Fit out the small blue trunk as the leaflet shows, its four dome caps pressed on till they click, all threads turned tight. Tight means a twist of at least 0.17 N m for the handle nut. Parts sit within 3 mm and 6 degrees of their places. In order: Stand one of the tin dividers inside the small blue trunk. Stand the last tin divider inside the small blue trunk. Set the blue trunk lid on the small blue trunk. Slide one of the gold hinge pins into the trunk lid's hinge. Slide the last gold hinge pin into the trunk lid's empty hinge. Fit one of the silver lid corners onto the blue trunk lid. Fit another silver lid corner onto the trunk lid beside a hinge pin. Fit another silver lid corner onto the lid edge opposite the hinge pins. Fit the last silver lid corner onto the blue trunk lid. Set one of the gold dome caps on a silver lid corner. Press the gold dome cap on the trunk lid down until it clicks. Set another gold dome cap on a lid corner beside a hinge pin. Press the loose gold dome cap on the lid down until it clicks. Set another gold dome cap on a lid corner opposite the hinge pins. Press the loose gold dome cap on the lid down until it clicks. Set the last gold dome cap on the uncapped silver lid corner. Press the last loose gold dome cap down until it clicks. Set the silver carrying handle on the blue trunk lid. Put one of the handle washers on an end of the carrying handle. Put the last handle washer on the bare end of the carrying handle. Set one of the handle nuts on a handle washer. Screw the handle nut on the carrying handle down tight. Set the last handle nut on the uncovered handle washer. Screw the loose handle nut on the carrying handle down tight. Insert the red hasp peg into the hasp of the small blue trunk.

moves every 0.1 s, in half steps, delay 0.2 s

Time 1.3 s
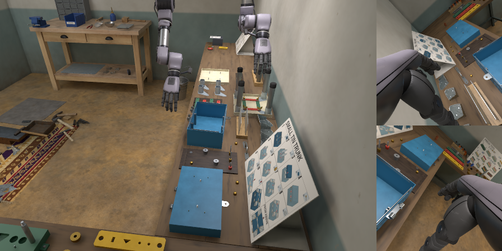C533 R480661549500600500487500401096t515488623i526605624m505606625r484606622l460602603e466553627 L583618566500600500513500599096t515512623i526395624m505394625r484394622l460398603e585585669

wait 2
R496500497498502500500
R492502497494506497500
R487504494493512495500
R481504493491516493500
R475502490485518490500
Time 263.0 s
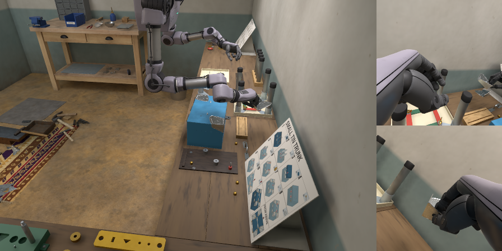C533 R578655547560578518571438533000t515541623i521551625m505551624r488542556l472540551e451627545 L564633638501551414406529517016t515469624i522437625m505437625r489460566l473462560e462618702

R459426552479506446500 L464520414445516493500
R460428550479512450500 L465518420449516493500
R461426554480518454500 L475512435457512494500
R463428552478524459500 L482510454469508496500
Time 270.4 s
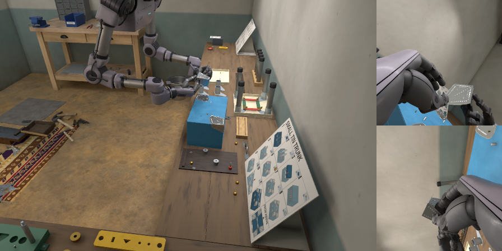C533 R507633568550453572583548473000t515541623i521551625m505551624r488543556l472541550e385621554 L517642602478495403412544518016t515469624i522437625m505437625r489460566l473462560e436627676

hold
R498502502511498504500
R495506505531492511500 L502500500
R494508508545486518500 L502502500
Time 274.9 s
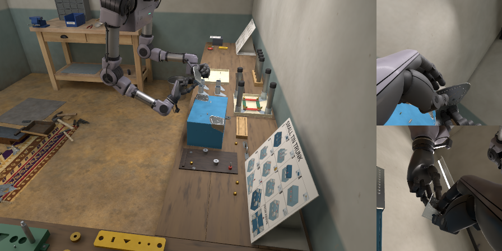C533 R507645580593463492485444581000t515541623i521551625m505551624r488543556l472541550e401626561 L513636592477499403412544520016t515469624i522437625m505437625r489460566l473462560e429627666

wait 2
L500500502
L500502502
hold
L500500500
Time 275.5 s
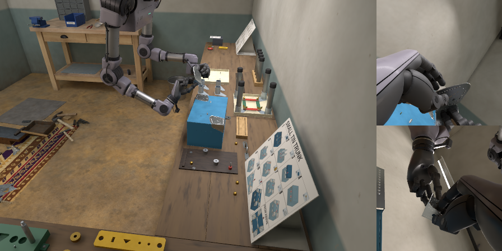C533 R507645580593463492485444581000t515541623i521551625m505551624r488543556l472541550e401626561 L513636593477499403412543520016t515469624i522437625m505437625r489460566l473462560e429627667

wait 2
Lt500498500i500504500m500503500
Lt500496500i500505500m500505500
Li499506500m500505500
Lt500496500i499506500m500505500
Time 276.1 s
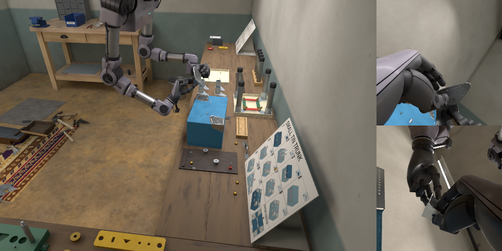C533 R507645580593463492485444581000t515541623i521551625m505551624r488543556l472541550e401626561 L513636593477499403412544520012t515467624i522440626m505440625r489460566l473462560e429627667

Lt500497500i499506500m500505500
Lt500497501i499506500m500505500
Lt500497501m500505500
Rt504526488 Lt500496500
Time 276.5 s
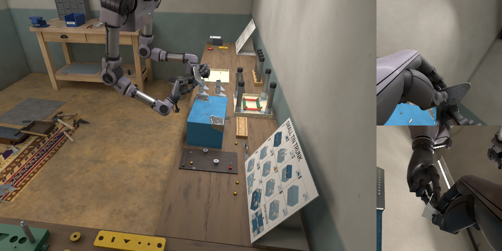C533 R507645580593463492485444581000t515541623i521551625m505551624r488543556l472541550e401626561 L513636593477499403412544520001t515463624i521447626m505446625r489460566l473462560e429627667

Lt500497499i500504499m500501499
Lt501486495i499509497m500506497r500500498l500500498
Lt503475489i499515494m500511493r500500497
Lt504468483i499518491m500515491r500500497l500500497
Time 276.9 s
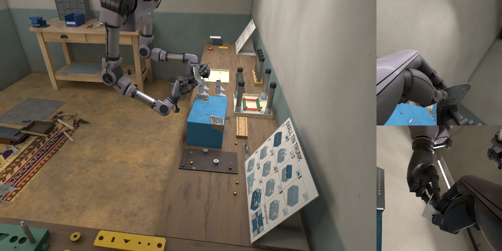C533 R506645580593463492485444581000t515540623i521551625m505551624r488543556l472541550e401626561 L513636593477499403412544520000t515462625i521449626m505448625r489460566l473462559e429627667

Li499517492r500500497
Rt502514495i499490496m500494497 Lt505469484i498518492r500500497l500500498
Rt500499500i500499500m500499500 Lr500500497l500500498
Ri500501500m500501500 Lr500500497l500500498
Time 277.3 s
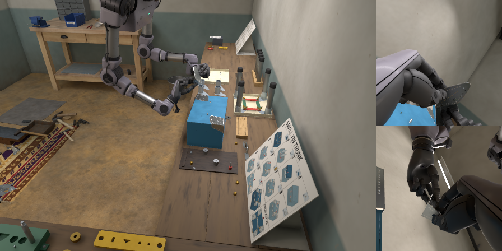C533 R507645580593463492485444581000t515540624i521551625m505551624r488543556l472541550e401626561 L513636593477499403412544520000t514460624i521450626m505449625r489460562l473462556e429627667

hold
Rt500500499i500501499m500501499 Lr500499497l500499498
Rm500501500
Rt500496500i500505500m500505500
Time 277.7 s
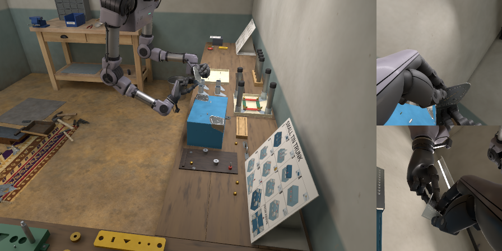C533 R507645580593463492485444581000t515538624i521553625m505553625r488543556l472541550e401626561 L513636593477499403412544520000t514460624i521450625m505449625r489460558l473462554e429627667

Rt500490500i501512500m500510500r500498504l500499504 Lr500499499l500499498
Rt500490501m500510501r500497507l501497505
Rt500495501i501507501l501498506
Rr500499505l500499505
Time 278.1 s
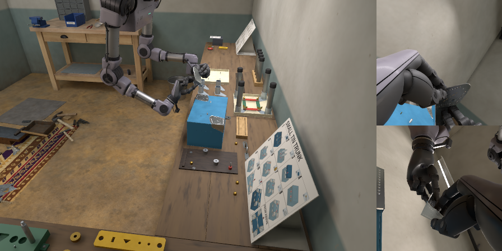C533 R507645580593463492485444581017t515530624i522563624m505562625r488541560l473539554e401626561 L513636593477499403412543520000t514460624i521450625m505449625r488458556l472461552e429627667

Rm500501500r500500503l500500504
Rr500500503
hold
hold
R474510502 L506498499
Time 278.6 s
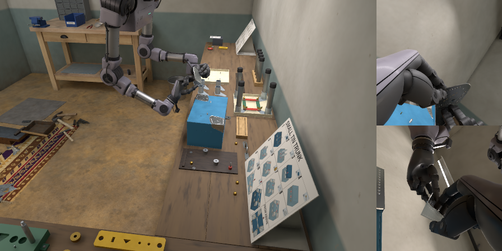C533 R507645580593463492485444581021t515529624i522565626m505564625r489540566l473538559e401626561 L513636593477499403412544520000t514460624i521450625m505449625r488458556l472461551e429627667

R449520503 L512496499
R443520503495502497500 L514496499501498496500
R454510498488506491500 L518498498504494489500
R473494488475512481500 L523506495508488473500t506469484r500499499l500499499
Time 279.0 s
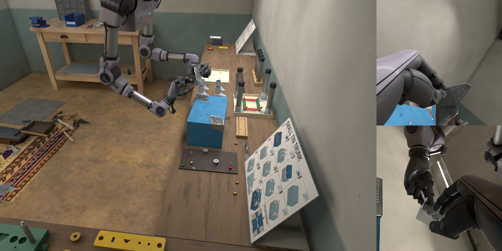C533 R498648580592462492485445582021t515529624i522565626m505564625r489540566l473538559e396625561 L515635593478500403413544520000t514460624i521450625m505449625r488458556l472461551e431627667

R489480480465516473500 L527514492513482460500
R497470478460518468500 L529518491514478452500
R499470478460518466500 L529518491514478452500
R498472480461518466500 L527520492514478452500
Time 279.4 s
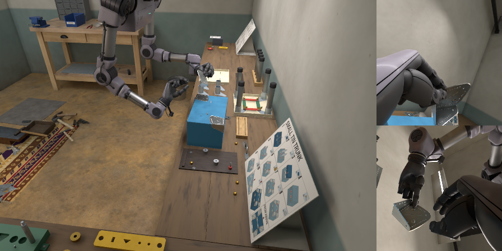C533 R494644577583444493487469594021t515529624i522565626m505564625r489540566l473538559e394624556 L521638591491512401425565514000t515460624i521450625m505450624r488457555l472460550e435628666

R496472484463518465500 L526520490514478452500
R497472486463518463500 L527522492516478451500
R495472489463516463500 L527522492516478451500
R496474491463516461500 L528522489516478451500
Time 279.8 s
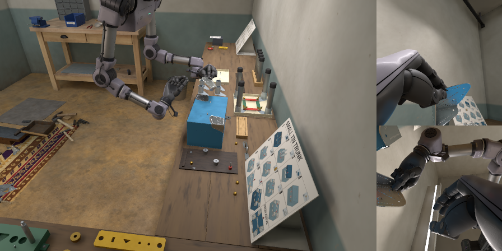C533 R492637574565424502496500600021t515529624i522565626m505564625r489540566l473538559e395624551 L528643589514522403451586512000t515460624i521450625m505450624r488457555l472460550e440628664

R496474491463516461500 L528522489514478452500
R498478492464514461500 L529522491516478451500
R499480496466512460500 L526522490516478453500
R497482497468512458500 L524524490514478454500
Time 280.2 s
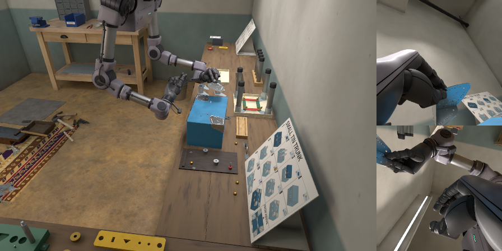C533 R491631572541411520511526596021t515529624i522565626m505564625r489540566l473538559e396624545 L535648588538523410483597517000t515460624i521450625m505450624r488457555l472460550e447628662

R497484497468512458500 L524526490513480456500
R500488498466512457500 L517532494510484465500
R502490500468510458500 L507538496509490475500
R504492499470508458500 L496544501
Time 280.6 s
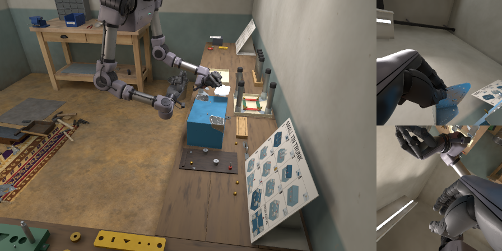C533 R489628573514410540531543585021t515529624i522565626m505564625r489540566l473538559e399624541 L540654586557515419510596526000t515460624i521450625m505450624r488457555l472460550e456627659

R506494499467508456500 L490546502503498495500
R509498496467508454500 L492530502
R511504495469508456500
R516506496469506456500
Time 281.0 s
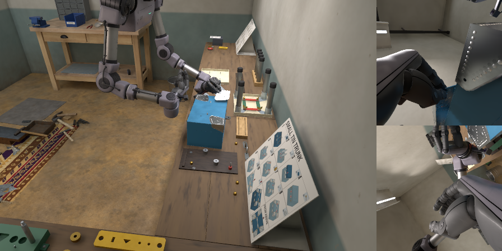C533 R489627573489422561552548571021t515529624i522565626m505564625r489540566l473538559e404625537 L539662586560514421515595528000t515460624i521450625m505450624r488457555l472460550e461626658

R520506496467506456500
R525508494467506456500
R529512491467504456500
R533514491468504458500
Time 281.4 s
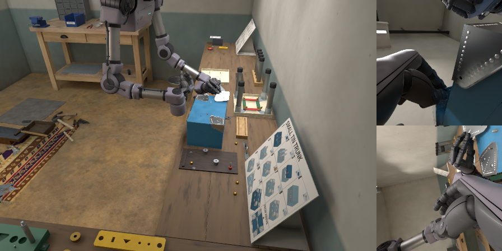C533 R493630573469446578570542557021t515529624i522565626m505564625r489540566l473538559e411625534 L539662586560514421515595529000t515460624i521450625m505450624r488457555l472460550e461626658

R539514489467504456500
R544516486467504456500 Lt507469484i498519491m500513493
R550516485467504456500
R554516484467504456500
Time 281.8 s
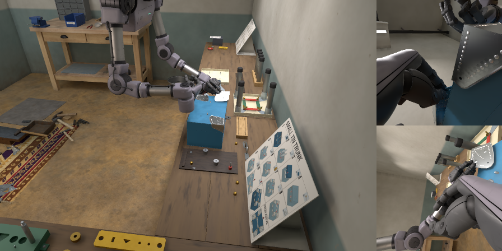C533 R501635570459479589584529546021t515529624i522565626m505564625r489540566l473538559e421625532 L539662586560514421515595529000t515460624i521450625m505450624r488457555l472460550e461626658

R560516484467504456500
R564516483467504456500
R567514481467506456500
R570514482469506454500
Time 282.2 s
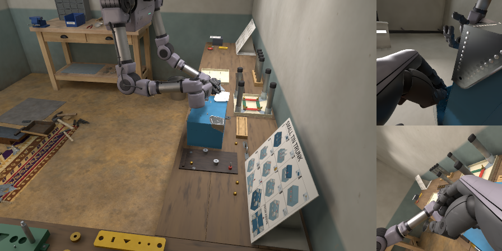C533 R514640567460515591592510539021t515529624i522565626m505564625r489540566l473538559e432624533 L539662586560514421515595529000t516460624i521450626m505450625r488457555l472460550e461626658

R568514485469504456500
R568512485469504456500
R566512485469504454500
R564514485471504451500
